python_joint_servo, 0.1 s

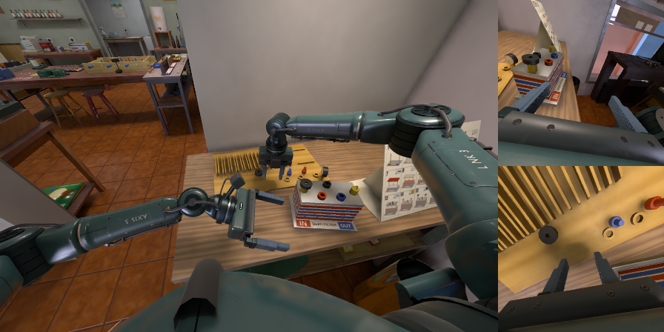R joints 90 36 -105 83 -88 76 63, 524 -199 57, -1 0 -100, -28 -96 1, 49. L joints 59 26 -84 110 -67 30 -55, 299 -138 134, -27 -92 -29, -96 28 0, 110. Torso joints 419. Base. Camera 111 -18 504, 73 -16 -67, -21 -98 0
right.servo_j([1.579, 0.629, -1.837, 1.452, -1.531, 1.320, 1.101])
right.gripper.move(0.049)
left.servo_j([1.028, 0.459, -1.475, 1.921, -1.173, 0.523, -0.961])
left.gripper.move(0.110)
torso.move(0.419)
base.move(0.000, 0.000, 0.000)

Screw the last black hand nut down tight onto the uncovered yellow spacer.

right.servo_j([1.563, 0.546, -1.819, 1.322, -1.514, 1.332, 0.924])
